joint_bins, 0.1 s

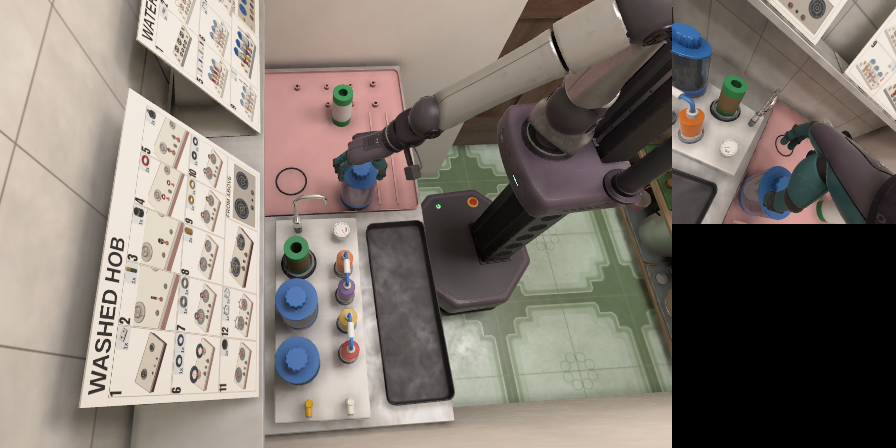R joints -31 22 -30 119 8 7 10, 525 31 1024, 0 1 -100, 98 -18 0, 73, tips 15 3 124, 24 91 125, 6 91 125, -10 41 63, -21 39 57. Torso joints 747. Base. Camera 678 491 1881, -8 -37 -92, -99 14 3

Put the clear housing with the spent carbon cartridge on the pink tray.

110 135 117 118 122 139 150 195 128 128 128 128 128 128 128 128 128 128 128 128 128 127 128 128 128 128 128
